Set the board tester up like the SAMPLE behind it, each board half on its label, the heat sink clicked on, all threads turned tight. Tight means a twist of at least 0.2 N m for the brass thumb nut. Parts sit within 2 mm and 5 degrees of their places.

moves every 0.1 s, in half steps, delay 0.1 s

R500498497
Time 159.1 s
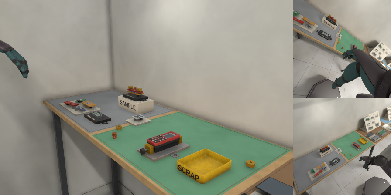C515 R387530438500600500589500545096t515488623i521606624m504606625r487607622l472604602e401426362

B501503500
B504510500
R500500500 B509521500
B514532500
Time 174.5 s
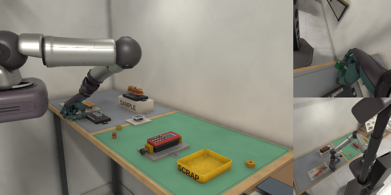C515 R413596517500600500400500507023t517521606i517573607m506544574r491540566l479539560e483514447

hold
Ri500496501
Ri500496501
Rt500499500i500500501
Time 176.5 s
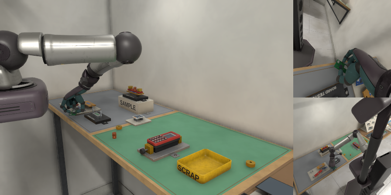C515 R413585517500600500400500496016t517525607i517567608m506545563r490542556l478542551e483509448

R537444497498456501500
R548460498498456501500
R556476497497456500500
R563488496499454498500
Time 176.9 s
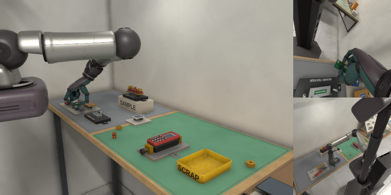C515 R421577517500600499404500471016t517525607i517567608m506545563r490543556l478542551e482507451

R565494496499454498500e493500522
R570498495499456498500e493502522
R573502495497458497500e494506518
R570506495499466498500e496504511
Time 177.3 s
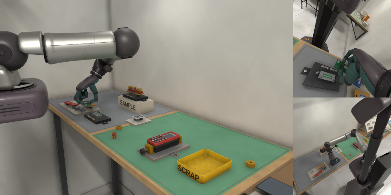C515 R432577516501600498415500448016t517525607i517567608m506545563r490543556l478542551e481507454

R557514496499478498500
R540518497499488498500
R521516497
R507512496
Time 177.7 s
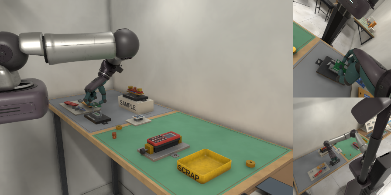C515 R440580516501600498421500439016t517525607i517567608m506545563r490543556l478542551e481508455

hold
hold
R499500498
hold
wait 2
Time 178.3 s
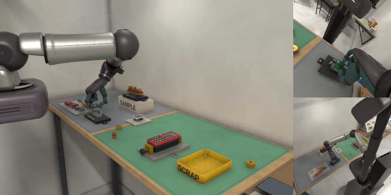C515 R440581516502600498421500439016t517525607i517567608m506545563r490543556l478542551e481508455

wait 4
R500500497500502497500
R500504497
R500508497
R500510497
R499510498
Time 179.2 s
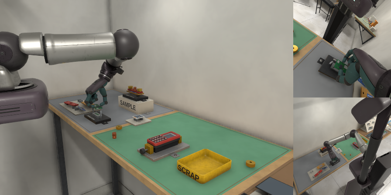C515 R440582516503600498420501440016t517525607i517567608m506545563r490543556l478542551e481508455

R497510497
R497510497
R499512496
R500512497
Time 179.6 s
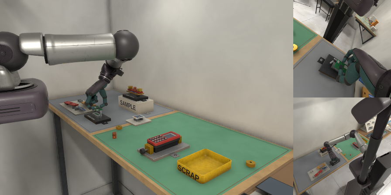C515 R440583516503600498420501440016t517525607i517567608m506545563r490543556l478542551e481509455

R500510497
R499506498
R499504498
R499504498
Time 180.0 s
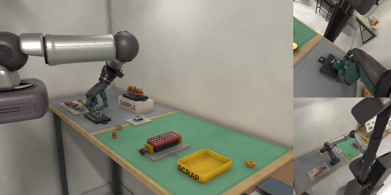C515 R440585516503600498420501440016t517525607i517567608m506545563r490543556l478542551e480510456

R500504497
R500504497
R499504496
R499506496
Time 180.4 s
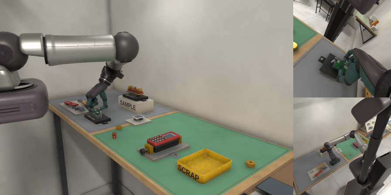C515 R440586516503600498420501440016t517525607i517567608m506545563r490543556l478542551e480510456

R499510498
R499510498
R499510498
R499510498
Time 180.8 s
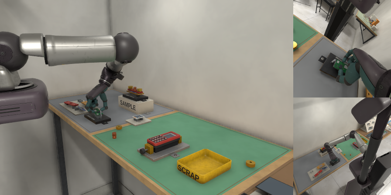C515 R440588516503600498420501440016t517525607i517567608m506545563r490543556l478542551e480511456

R499510498
R499498498
hold
hold
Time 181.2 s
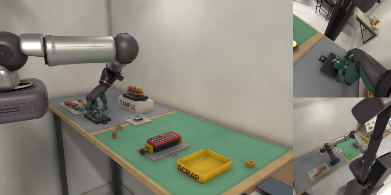C515 R440588516503600498420501440016t517525607i518567608m506545563r490543556l478542551e480511456

hold
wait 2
R499496498499500498500
R499496498496502495500
R499498498493502495500
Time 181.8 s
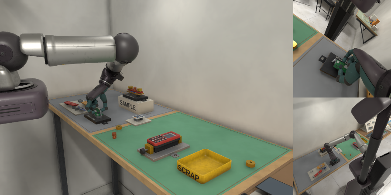C515 R440588516504600497420501440016t517525607i518567608m506545563r490543556l478542551e480511456

R499502498
R499506498496502498500
R497510497
R497512497
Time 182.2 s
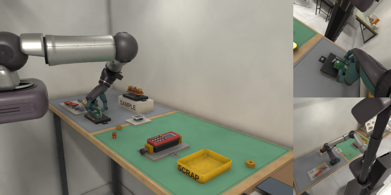C515 R440588516505600494419501441016t517525607i518567608m506545563r490543556l478542551e480510458

hold
R499498498
hold
hold
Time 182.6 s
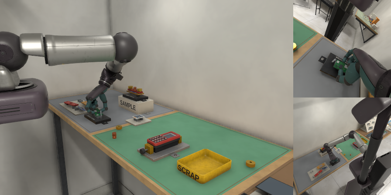C515 R440588516505600494419500441016t518525607i518567608m506545563r490543556l478542551e479510458

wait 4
R499502496
hold
R500504497
hold
hold
R499502496
R500500497
Rt499506497
R500498497
R499496496
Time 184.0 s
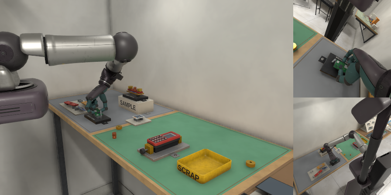C515 R440588516505600494419500441016t517525607i518567608m506545563r490543556l478542551e479510458

R498498494
R496502495
R497504497
R497504497
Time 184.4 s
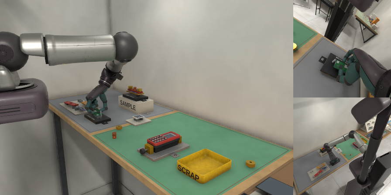C515 R440588516505600494419501441016t516526606i518568608m506545563r490543556l478542551e480510458

R497504497
R499506496
hold
R500508497
R500506497
R500504497
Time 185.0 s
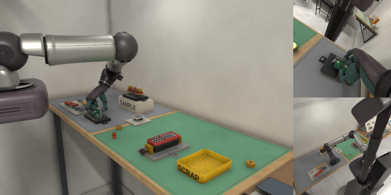C515 R440589516505600494419500441016t516526606i518568608m506545563r490543556l478542551e479510458

hold
R500502497500498500500
hold
R500504497
R500502497
R500500497
hold
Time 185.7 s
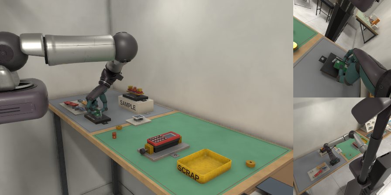C515 R440589516505600494420500440016t516526606i517568608m506545563r490543556l478542551e479510458

R500498494
R499496496
R498498494
R499502496
R499504496
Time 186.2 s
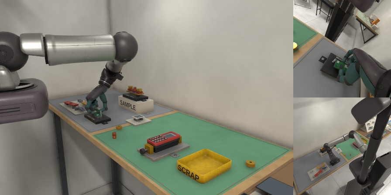C515 R441589516505600494420500440016t516526606i517568608m506545563r490543556l478542551e479510458

R499506496
hold
R499508496
R499506498
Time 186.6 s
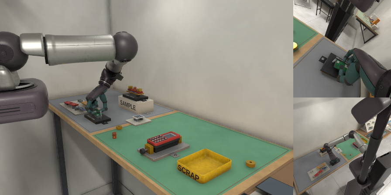C515 R441589516505600494420500440016t516526606i517568608m506545563r490543556l478542551e479510458

hold
Rt501504499i501492497
hold
hold
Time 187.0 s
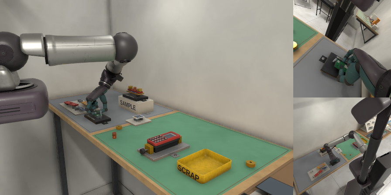C515 R440590516505600494420500440015t516526606i517568608m506545563r490543556l478542551e479510458

R500500497499500498500
R500502497
R500504497499498498500
R500506497
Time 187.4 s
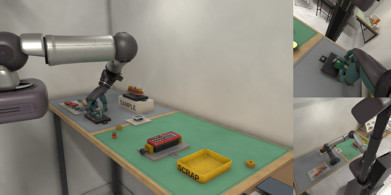C515 R441590516506600493420500440015t516526606i517568608m506545563r490543556l478542551e479510459

hold
R500506497499498498500
hold
hold
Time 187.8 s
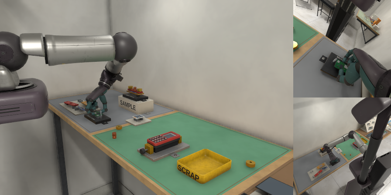C515 R440590516506600492421500439015t516526606i517567608m506545563r490543556l478542551e479510460

R500502497500498500500
R500502497498498501500
hold
R500498497500500500500
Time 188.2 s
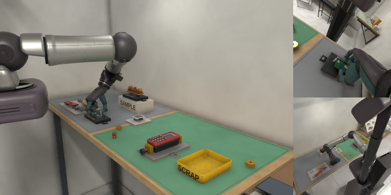C515 R440590516506599492422499438015t517526606i517567608m506545563r490543556l478542551e479510460

hold
hold
hold
hold
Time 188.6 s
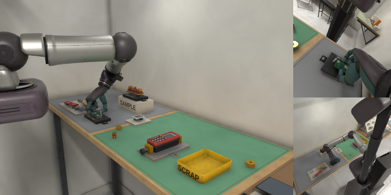C515 R440590516506599492421499438015t517526606i517567608m506545563r490543556l478542551e479510460

Rt500503499i501494497
Rt500501500i500498499
Rt500499500i500501500
Rt500496500i500503500
Rt499494500i499505500
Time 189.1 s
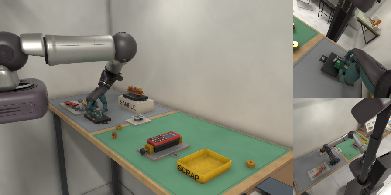C515 R441590516506599492421500438016t516525606i517568608m506545563r490543556l478542551e479510460

Rt499492501i499509500m500499505r500498504l501498502
Rm500499506l501497503
Rt500497500m500500506r500498507l500499504
Rm500500506r500500504l500499503
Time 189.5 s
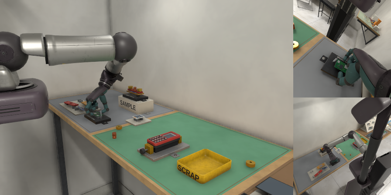C515 R441590516506599492421500438028t516517607i516577608m506544568r490541559l479539553e479510460

Rm500499505r500500502
R499496498m500499504r500500502l500500502
R499486498l500500502
R497470500r500500502
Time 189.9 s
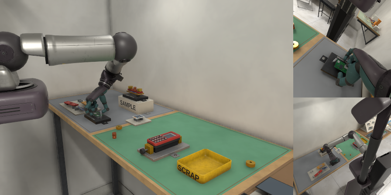C515 R441590516506599492421500438029t516517607i516578608m506543574r490541563l478539557e479510460

R492446509r500500502l501500502
R485430526503500500500
R472434556504500502500l500500502e480478541
R457452585505502503500l500500501e467496568
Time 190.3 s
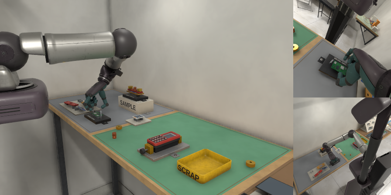C515 R439581518506600493421500438029t516517607i516578608m506543574r490541565l479539559e477505462

R447474607507502505500e454510587
R442488616507502505500e443520597
R442496619510502505500e436522597
R439498619510502505500e428524597
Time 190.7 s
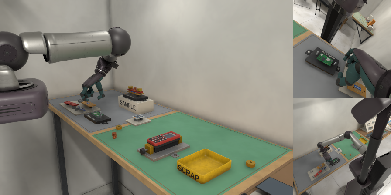C515 R431577536503600496421500439029t516517607i516578608m506543574r490541566l479539559e469507477

R442504614
R449512603507500502500
R462522575
R477532547
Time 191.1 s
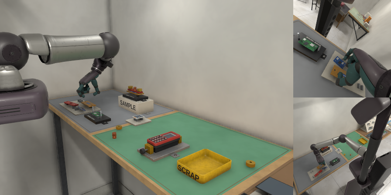C515 R421578555501600499420500439029t516517607i516578608m506543574r490541566l479539559e456511491

R489528520503500500500
R495520507
R497510500
R499504498
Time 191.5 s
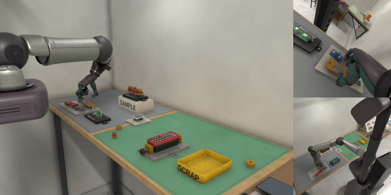C515 R419583559501600500420501439029t516517607i516578608m506543574r490541566l479539559e452513494

hold
hold
hold
R499510498
R499522498498500501500
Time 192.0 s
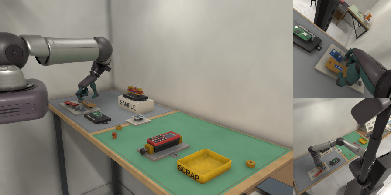C515 R419583560501600500420501439029t516517607i516578608m506543574r490541566l479539559e452514494

R499534498
R497536497
R499532496
R500522497
